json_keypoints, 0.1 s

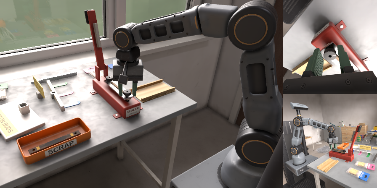R 438 197 88, -1 0 -100, 47 88 -1, 34. Camera -149 563 504, 69 -50 -53, -56 -83 5
{"arm": {"points": [438.8, 197.1, 207.8, 424.8, 172.7, 88.0, 450.5, 220.6, 87.6]}}

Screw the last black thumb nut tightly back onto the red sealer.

{"arm": {"points": [438.8, 195.9, 207.7, 436.2, 186.2, 87.7, 440.6, 206.0, 87.7]}}
